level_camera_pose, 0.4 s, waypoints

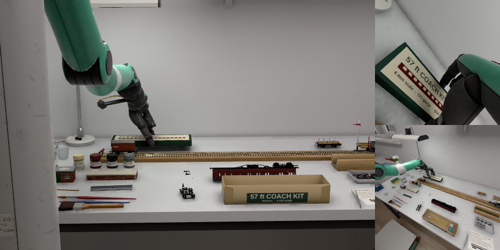R -124 437 1666, 41 91 1, -2 0 100, 50, tips 21 9 153, 22 106 155, 9 54 86. Camera 480, 0 23 97, 100 1 0
R469609667541591501498500600050t500500500i500500500m500500500

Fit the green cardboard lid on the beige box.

R469599667541591501498500600035t500509500i501491500m500500495
